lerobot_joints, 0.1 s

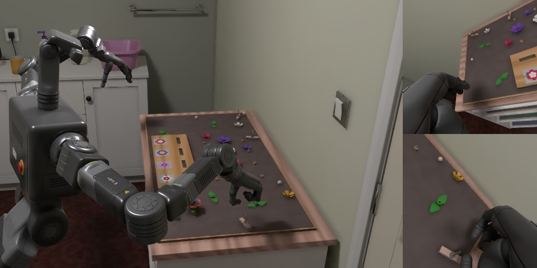R joints 77 83 -63 110 -112 66 -143, 488 -432 91, 0 -1 -100, 99 -13 0, 13, tips 18 27 107, 17 67 108, 6 43 75, -10 40 67, -22 40 59. L joints 116 79 -68 122 -91 95 -137, 400 337 265, 0 0 -100, -100 0 0, 96, tips 15 12 123, 21 -106 124, 4 -106 125, -13 -107 122, -28 -104 102. Torso joints 202. Base. Camera -266 -1352 893, 49 76 -43, 85 -53 2
{"right_j1.pos": 76.8, "right_j2.pos": 83.3, "right_j3.pos": -63.3, "right_j4.pos": 110.1, "right_j5.pos": -112.0, "right_j6.pos": 65.9, "right_j7.pos": -143.0, "right_grip.pos": 14, "right_thumb_x.pos": 17.7, "right_thumb_y.pos": 26.9, "right_thumb_z.pos": 106.8, "right_index_x.pos": 17.4, "right_index_y.pos": 66.6, "right_index_z.pos": 107.6, "right_middle_x.pos": 6.1, "right_middle_y.pos": 43.3, "right_middle_z.pos": 74.6, "right_ring_x.pos": -9.7, "right_ring_y.pos": 40.2, "right_ring_z.pos": 66.5, "right_little_x.pos": -21.6, "right_little_y.pos": 39.5, "right_little_z.pos": 59.2, "left_j1.pos": 116.3, "left_j2.pos": 79.1, "left_j3.pos": -68.1, "left_j4.pos": 122.4, "left_j5.pos": -91.1, "left_j6.pos": 95.0, "left_j7.pos": -137.4, "left_grip.pos": 100, "left_thumb_x.pos": 15.0, "left_thumb_y.pos": 12.0, "left_thumb_z.pos": 123.1, "left_index_x.pos": 21.1, "left_index_y.pos": -105.6, "left_index_z.pos": 124.2, "left_middle_x.pos": 3.9, "left_middle_y.pos": -106.2, "left_middle_z.pos": 125.3, "left_ring_x.pos": -12.6, "left_ring_y.pos": -106.9, "left_ring_z.pos": 121.5, "left_little_x.pos": -28.2, "left_little_y.pos": -104.4, "left_little_z.pos": 102.2, "t1.pos": 201.7, "forward.pos": 0.0, "left.pos": 0.0, "turn_left.pos": 0.0}

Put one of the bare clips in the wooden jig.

{"right_j1.pos": 74.2, "right_j2.pos": 85.0, "right_j3.pos": -64.7, "right_j4.pos": 111.6, "right_j5.pos": -113.2, "right_j6.pos": 62.6, "right_j7.pos": -141.2, "right_grip.pos": 13, "right_thumb_x.pos": 17.2, "right_thumb_y.pos": 26.7, "right_thumb_z.pos": 106.5, "right_index_x.pos": 17.2, "right_index_y.pos": 66.0, "right_index_z.pos": 107.6, "right_middle_x.pos": 6.0, "right_middle_y.pos": 43.4, "right_middle_z.pos": 74.9, "right_ring_x.pos": -9.8, "right_ring_y.pos": 41.0, "right_ring_z.pos": 66.1, "right_little_x.pos": -21.3, "right_little_y.pos": 39.0, "right_little_z.pos": 59.2, "left_j1.pos": 116.3, "left_j2.pos": 79.1, "left_j3.pos": -68.1, "left_j4.pos": 122.4, "left_j5.pos": -91.1, "left_j6.pos": 95.0, "left_j7.pos": -137.4, "left_grip.pos": 100, "left_thumb_x.pos": 15.0, "left_thumb_y.pos": 12.0, "left_thumb_z.pos": 123.1, "left_index_x.pos": 21.1, "left_index_y.pos": -105.6, "left_index_z.pos": 124.2, "left_middle_x.pos": 3.9, "left_middle_y.pos": -106.2, "left_middle_z.pos": 125.3, "left_ring_x.pos": -12.6, "left_ring_y.pos": -106.9, "left_ring_z.pos": 121.5, "left_little_x.pos": -28.2, "left_little_y.pos": -104.4, "left_little_z.pos": 102.2, "t1.pos": 201.6, "forward.pos": 0.0, "left.pos": 0.3, "turn_left.pos": 0.0}
